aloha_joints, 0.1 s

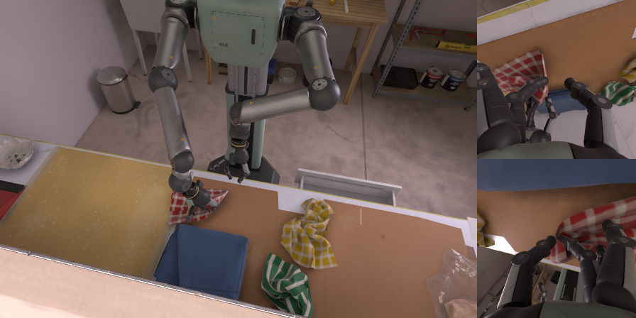R joints 82 -3 -126 37 -48 41 -126, 636 4 934, -14 33 -93, 0 -94 -33, 0, tips 0 -9 146, 23 77 145, 0 8 148, -23 77 146. L joints 88 20 -116 111 -65 -34 71, 497 72 970, 38 0 -92, 29 95 12, 25, tips 0 23 145, 23 -101 131, 0 -21 146, -23 -102 130. Torso joints 894. Base. Camera 1156 227 1979, -59 -13 -79, -22 98 1
[1.533, 0.349, -2.019, 1.936, -1.139, -0.588, 1.234, 0.20, 0.000, 0.023, 0.145, 0.023, -0.101, 0.131, 0.000, -0.021, 0.146, -0.023, -0.102, 0.130, 1.433, -0.045, -2.204, 0.652, -0.840, 0.710, -2.206, 0.00, 0.000, -0.009, 0.146, 0.023, 0.077, 0.145, 0.000, 0.008, 0.148, -0.023, 0.077, 0.146, 0.894, 0.000, 0.000, 0.000]

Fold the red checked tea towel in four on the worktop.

[1.498, 0.345, -2.001, 1.910, -1.143, -0.619, 1.354, 0.21, 0.000, 0.023, 0.145, 0.023, -0.103, 0.128, 0.000, -0.021, 0.147, -0.023, -0.103, 0.129, 1.433, -0.045, -2.204, 0.652, -0.840, 0.710, -2.206, 0.00, 0.000, 0.017, 0.130, 0.023, 0.078, 0.146, 0.000, -0.032, 0.122, -0.023, 0.078, 0.145, 0.894, 0.000, 0.000, 0.000]
